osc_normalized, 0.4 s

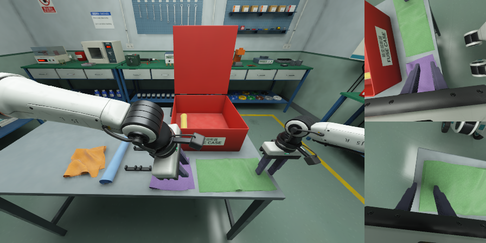R 467 -371 815, 0 4 -100, -2 100 4, 48. L 395 -8 950, 24 -30 -92, -96 7 -27, 30. Base. Head 0 36. Camera 157 0 1318, 81 0 -59, 0 -100 0

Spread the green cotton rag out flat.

[0.000, 0.011, 0.005, 0.000, 0.000, 0.000, 0.26, 0.000, 0.000, 0.000, 0.000, 0.000, 0.000, 0.53, 0.000, 0.000, 0.000, 0.000, 0.000]
